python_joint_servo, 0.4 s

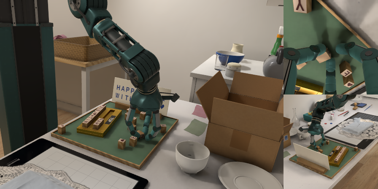R joints -1 40 25 36 -86 56, 520 71 28, -1 0 -100, 42 -91 0, 22, tips 0 -19 152, 17 10 152, -16 9 152. Torso joints 753. Base. Camera 923 -443 399, -60 72 -35, 75 65 8
arm.servo_j([-0.017, 0.704, 0.436, 0.627, -1.494, 0.986])
arm.gripper.move(0.022)
arm.move_thumb(0.000, -0.019, 0.152)
arm.move_index(0.017, 0.010, 0.152)
arm.move_middle(-0.016, 0.009, 0.152)
torso.move(0.753)
base.move(0.000, 0.000, 0.000)

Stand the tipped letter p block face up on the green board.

arm.servo_j([-0.018, 0.694, 0.453, 0.627, -1.498, 0.990])
arm.gripper.move(0.019)
arm.move_thumb(0.000, -0.018, 0.152)
arm.move_index(0.014, 0.008, 0.152)
arm.move_middle(-0.015, 0.008, 0.152)
